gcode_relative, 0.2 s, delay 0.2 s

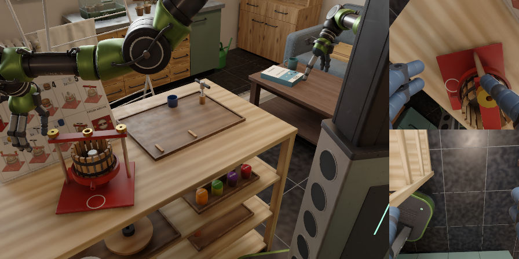R 595 -223 153, 5 2 -100, 52 -85 1, 126, tips 0 -75 146, 12 74 147, -12 74 147. L 179 798 219, -9 3 -100, 94 -33 -10, 65, tips 0 39 146, 12 -43 147, -12 -43 147. Base. Camera -570 470 718, 82 -12 -56, -15 -99 0

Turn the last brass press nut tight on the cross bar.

T2 G91 G1 X0.5 Y-4.8 Z0.2 A0.0 B0.0 C0.0 S71.7
T2 M100 (thumb) 0.0 1.1 0.1
